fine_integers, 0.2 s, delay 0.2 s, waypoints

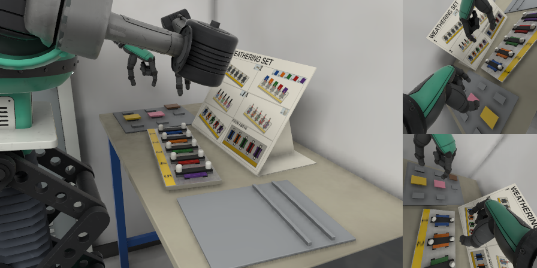R 444 199 168, 0 0 -100, 63 78 0, 40, tips 15 9 124, 15 85 125, 6 44 74, -10 41 66, -21 39 60. L 371 387 155, 0 0 -100, -86 50 0, 35, tips 15 -12 124, 15 -81 126, 7 -43 74, -10 -40 66, -21 -39 60. Base. Camera 65 -768 413, 39 85 -35, 91 -41 0
44432,19866,16816,10434,29630,81,3985,1522,930,12427,1513,8470,12547,624,4359,7429,-1025,4054,6588,-2129,3892,5954,37098,38661,15473,-15646,27238,-35,3504,1490,-1219,12433,1542,-8119,12575,657,-4327,7393,-983,-4039,6581,-2144,-3893,5956,0,0,0

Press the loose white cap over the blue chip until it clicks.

43727,12587,16575,10374,29677,-7,4078,1522,883,12421,1510,8450,12547,622,4356,7435,-1036,4032,6507,-2092,3921,5868,37024,38522,15522,-15640,27232,-13,3517,1508,-1183,12433,1450,-8191,12570,658,-4328,7403,-986,-3994,6522,-2124,-3889,5963,28,0,-3
